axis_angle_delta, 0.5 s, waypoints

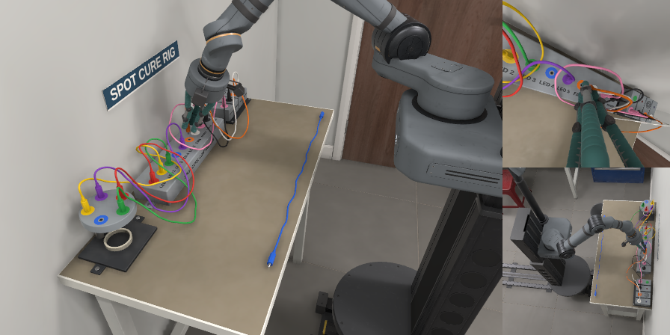R 689 46 104, 44 -13 -89, 84 -30 46, 15. Base. Camera 234 837 632, 26 -75 -61, -95 -32 -1

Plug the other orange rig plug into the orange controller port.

position: 0.0 0.1 -1.7; gripper: 0.6
base: 0.0 0.0 0.0
